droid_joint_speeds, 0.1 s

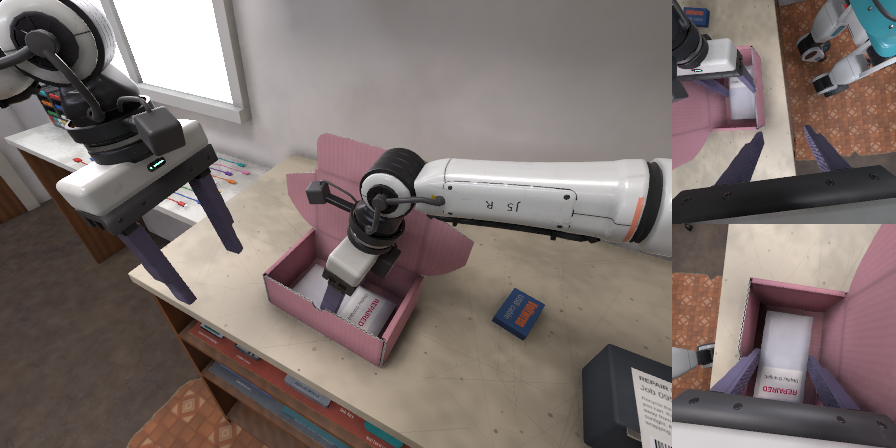R joints 95 5 -104 81 -84 63 5, 481 88 27, 9 23 -97, 94 -34 1, 86. L joints 111 65 -93 120 -71 90 -49, 382 238 169, 5 -17 -98, -96 25 -9, 75. Torso joints 294. Base. Camera 153 20 472, 74 18 -65, 23 -97 0

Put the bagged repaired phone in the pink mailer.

[-0.08, -0.02, -0.04, -0.04, -0.05, -0.06, -0.01, 0.21, 0.00, 0.00, 0.00, -0.01, 0.00, 0.00, -0.01, 0.42, 0.000, 0.000, 0.000, 0.00]
